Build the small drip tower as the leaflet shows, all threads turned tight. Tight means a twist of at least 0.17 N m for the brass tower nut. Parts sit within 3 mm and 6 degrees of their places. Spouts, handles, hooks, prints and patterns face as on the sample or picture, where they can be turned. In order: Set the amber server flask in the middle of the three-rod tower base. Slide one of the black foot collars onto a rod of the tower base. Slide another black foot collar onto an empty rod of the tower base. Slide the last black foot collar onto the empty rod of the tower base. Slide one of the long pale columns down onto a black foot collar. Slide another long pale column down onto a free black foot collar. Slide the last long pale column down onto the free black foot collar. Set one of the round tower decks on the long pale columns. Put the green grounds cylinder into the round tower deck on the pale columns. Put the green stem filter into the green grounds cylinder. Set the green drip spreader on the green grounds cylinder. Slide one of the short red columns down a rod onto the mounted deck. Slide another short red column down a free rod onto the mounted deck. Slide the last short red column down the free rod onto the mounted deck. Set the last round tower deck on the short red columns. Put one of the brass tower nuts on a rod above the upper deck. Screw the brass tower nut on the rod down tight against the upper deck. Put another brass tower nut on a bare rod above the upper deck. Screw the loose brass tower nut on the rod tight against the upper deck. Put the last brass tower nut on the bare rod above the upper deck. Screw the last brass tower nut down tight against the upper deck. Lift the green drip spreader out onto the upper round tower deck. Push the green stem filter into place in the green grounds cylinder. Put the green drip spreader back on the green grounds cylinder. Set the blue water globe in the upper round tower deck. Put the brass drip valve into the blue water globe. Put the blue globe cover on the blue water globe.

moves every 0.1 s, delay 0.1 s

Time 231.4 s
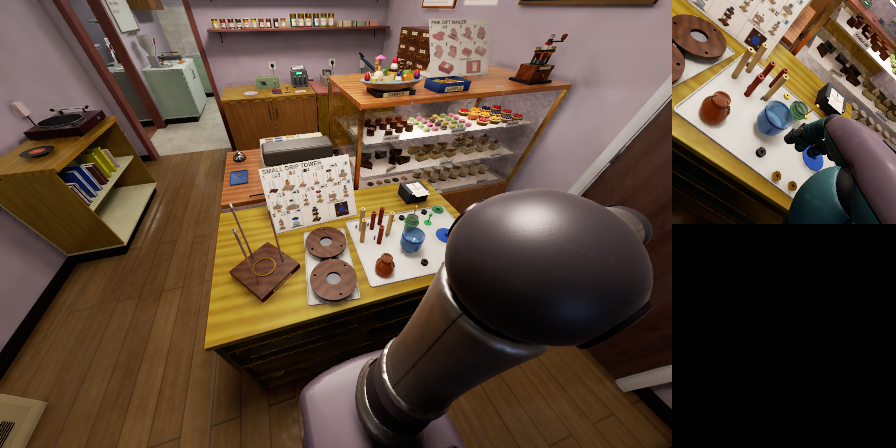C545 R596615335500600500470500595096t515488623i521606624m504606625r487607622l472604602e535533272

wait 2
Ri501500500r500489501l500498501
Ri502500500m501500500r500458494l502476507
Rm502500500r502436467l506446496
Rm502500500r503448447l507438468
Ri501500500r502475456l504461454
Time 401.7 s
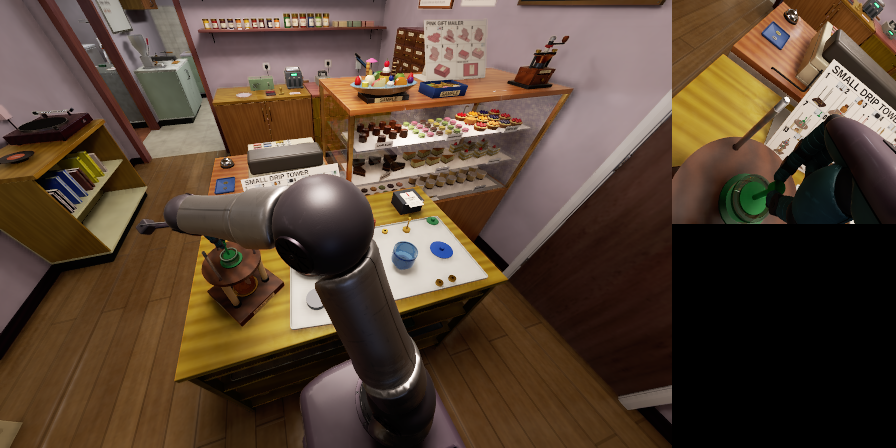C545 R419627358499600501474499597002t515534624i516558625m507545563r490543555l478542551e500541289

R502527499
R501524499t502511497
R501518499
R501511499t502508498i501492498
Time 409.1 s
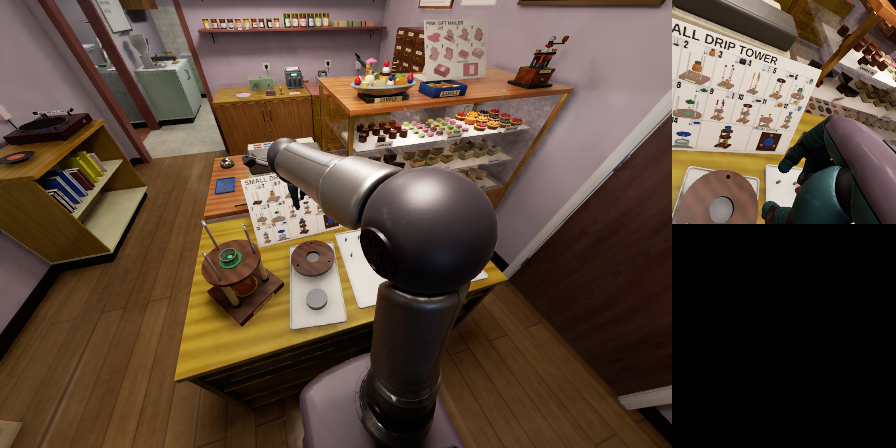C545 R481609386492600503523499597018t515524624i515570626m506544574r490540566l479539560e521534281

R565520519501514502500
R564522519501514502500
R564523519501514502500
R564524519501514502500
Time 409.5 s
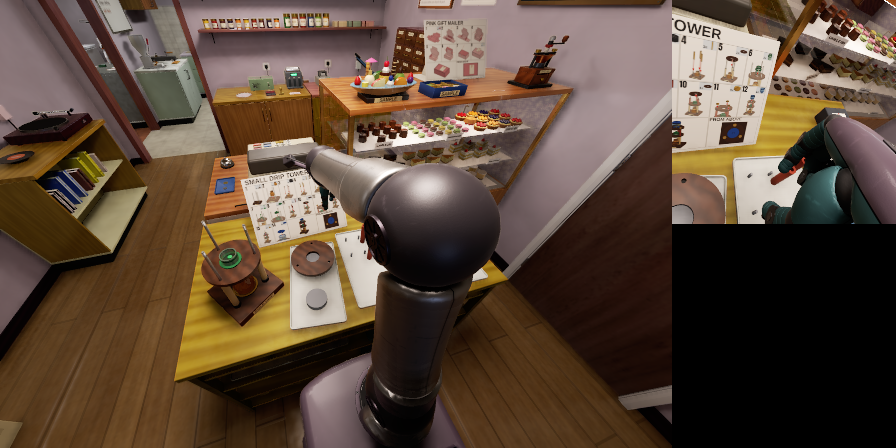C545 R499616392490599505537499593018t515524624i515570626m506544574r490540566l479539560e522534282

R564524518501514502500
R564525518502515502500
R563525517502515503500
R563525517502514503500
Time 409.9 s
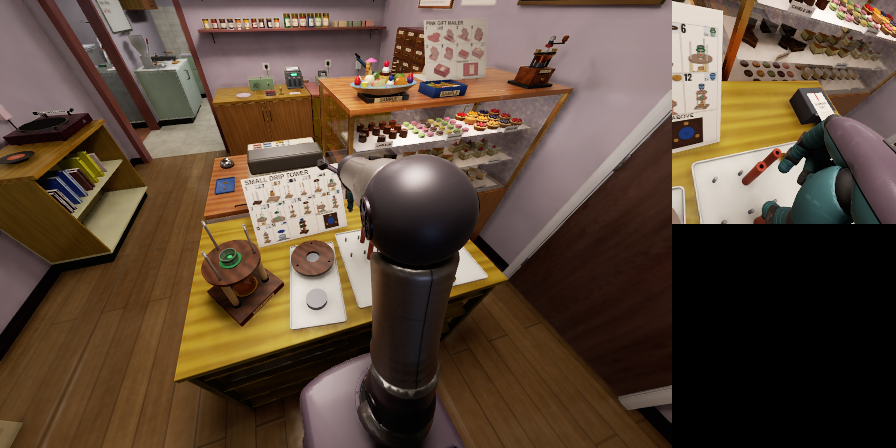C545 R523625399488599508554499584018t515524624i515570626m506544574r490540566l479539560e521536290

R564526517502514503500
R564526517503513503500
R563526517503513503500
R563526517503513503500
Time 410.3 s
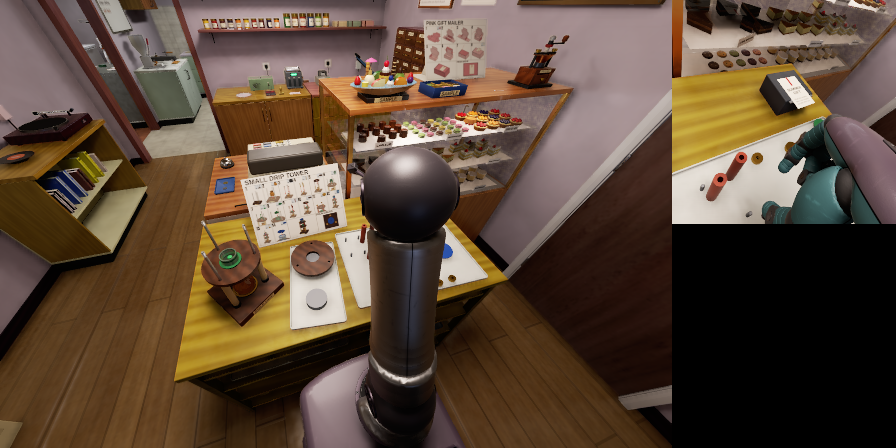C545 R542633404486598512565500576018t515524624i515570626m506544574r490540566l479539560e522538298

R562526518503513503500
R562526518504513503500
R562526519504512503500
R562526519504511503500
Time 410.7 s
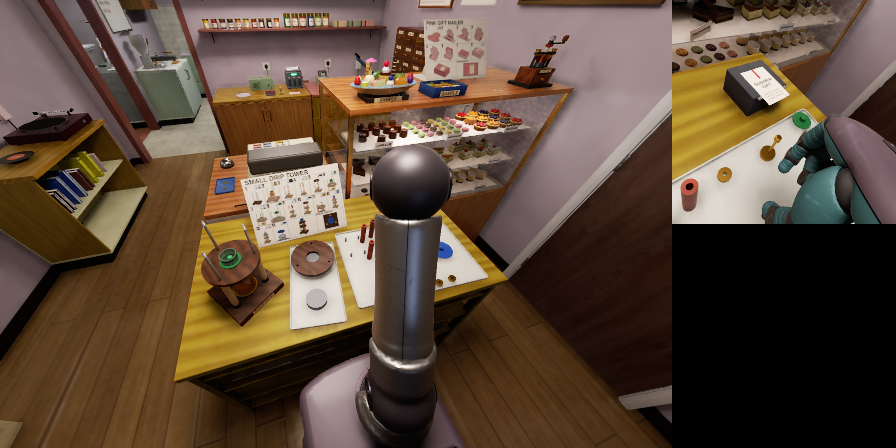C545 R562642411485597518575500566018t515524624i515570626m506544574r490540566l479539560e526544310

R562526520505511503500
R562526520505511503500
R561526521506510503500
R560525522506510503500
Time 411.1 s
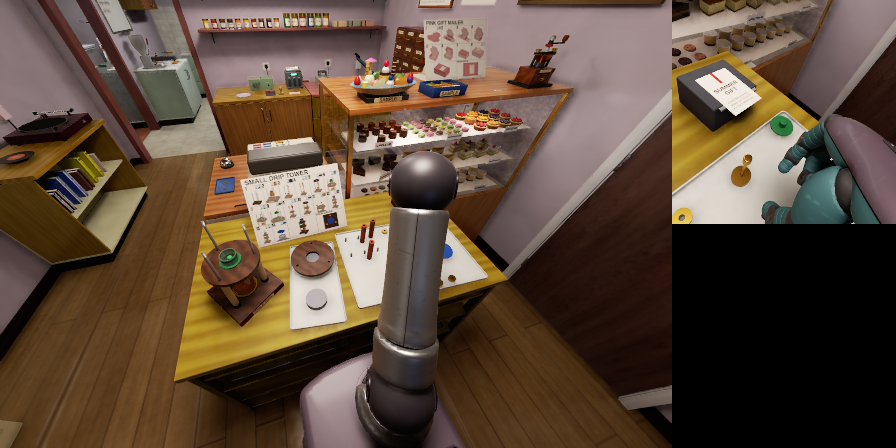C545 R583651418484596524583500556018t515524624i515570626m506544574r490540566l479539560e536551321

R559525523506509503500
R558526525507509503500
R557527526507508503500
R555529528508507504500
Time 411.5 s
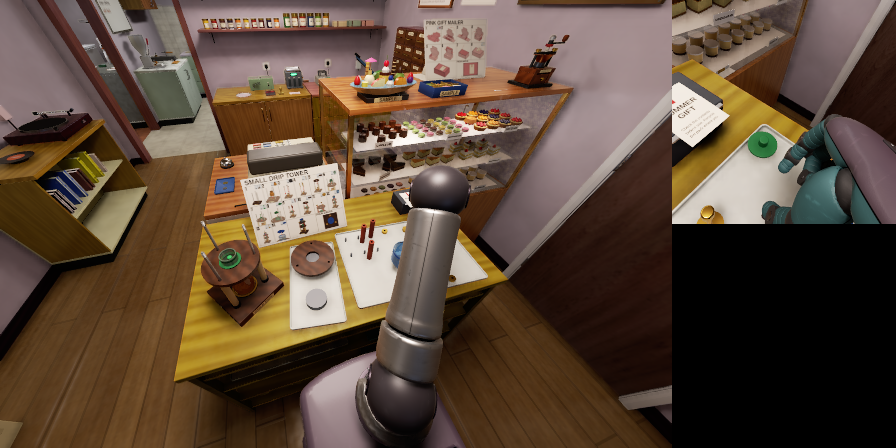C545 R603660427483593532589500546018t515524624i515570626m506544574r490540566l479539560e549563331

R551530530508506504500
R542531530508505503500
R533531529507504502500
R521527524506503502500
